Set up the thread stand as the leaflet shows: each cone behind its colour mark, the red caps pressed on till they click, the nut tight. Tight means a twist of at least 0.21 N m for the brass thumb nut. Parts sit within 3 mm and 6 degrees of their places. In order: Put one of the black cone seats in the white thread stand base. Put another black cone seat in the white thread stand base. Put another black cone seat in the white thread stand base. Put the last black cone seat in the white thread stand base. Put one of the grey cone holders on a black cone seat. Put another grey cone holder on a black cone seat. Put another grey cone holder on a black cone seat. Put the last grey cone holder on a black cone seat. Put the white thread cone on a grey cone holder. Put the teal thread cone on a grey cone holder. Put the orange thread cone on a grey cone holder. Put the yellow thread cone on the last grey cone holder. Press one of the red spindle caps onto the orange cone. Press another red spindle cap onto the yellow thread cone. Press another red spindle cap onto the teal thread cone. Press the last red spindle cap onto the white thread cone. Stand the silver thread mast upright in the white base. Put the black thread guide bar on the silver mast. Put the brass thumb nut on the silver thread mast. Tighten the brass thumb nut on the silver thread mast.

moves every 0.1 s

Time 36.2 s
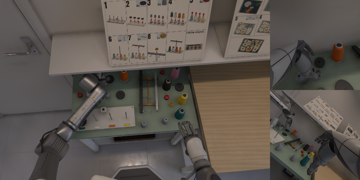C565 R551734298496584555478446581104t509490633i525612635m507613635r489613631e593699171 L454773395533594507524499403042t512489630i516409631m507453580r489457571e412712283

L510523521
L505518510502498500500
L501510503
hold
hold
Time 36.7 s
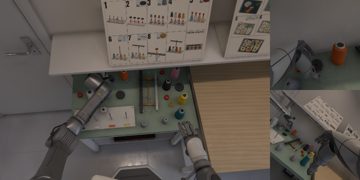C565 R551734298495584555478446581104t509490633i525612635m507613635r489613631e592699170 L457779400533594509525500403042t512489630i516409631m507453580r489457571e422710289

L499500499500500500500
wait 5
L499499499
hold
hold
hold
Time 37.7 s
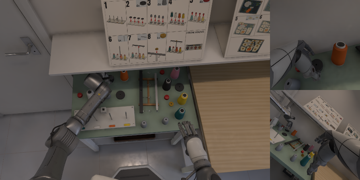C565 R551734298495584555478446581104t509490633i525612635m507613635r489613631e592699170 L456779400533594509525500403042t512489630i516409631m507453580r489457571e422710289

L499504499
L499510498
L500511498
L500510499t501497497i501502498
L500507499t501494494i500506495
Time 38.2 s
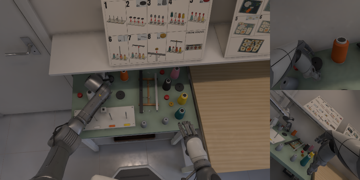C565 R551734298495584555478446581104t509490633i525612635m507613635r489613631e592699170 L456784399534594508525500403041t513488630i516410631m507453580r489457571e424710289

L500504499t502491493i500509493
L499502499t502491495i500510495
L499501499t501492497i501510497
Lt500498501i500499500
L500500499t499500503i501503499m500500499r500500499
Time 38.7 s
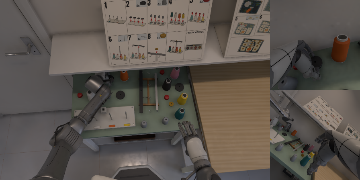C565 R551734298495584555478446581104t509490633i525612635m507613635r489613631e592699170 L456786400533594509525500403029t515480623i516419624m507453580r489457571e425710290

Lt499497503i501505499m500500497r500500497
Lt499499502i500504499m500500496
Lt499499501r500500497
Lm500500497r500499498
hold
Lr500499499
